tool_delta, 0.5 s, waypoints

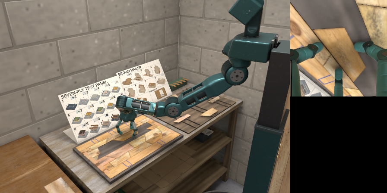R -124 829 1237, -4 100 4, -31 3 -95, 71, tips 0 -43 153, 38 22 152, -38 22 152. Base. Camera 867, -1 44 90, 100 3 0

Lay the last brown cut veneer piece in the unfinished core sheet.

R494496500500500500501t500500500i500500500m501500500 B500500500
